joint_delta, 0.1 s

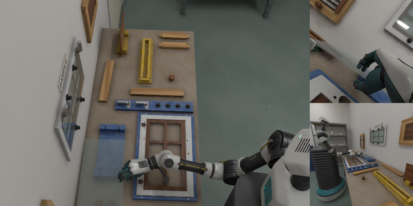R joints 21 0 83 53 -32 -52, 654 -122 45, 63 29 -72, 65 30 70, 30, tips 15 24 124, 24 69 126, 7 69 125, -10 40 66, -21 39 59. Torso joints 328. Base. Camera 467 537 1657, 5 -57 -82, -99 -13 3

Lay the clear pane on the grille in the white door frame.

R533501454524504475501t500500500i499500500r500500500l500500500 B500500500
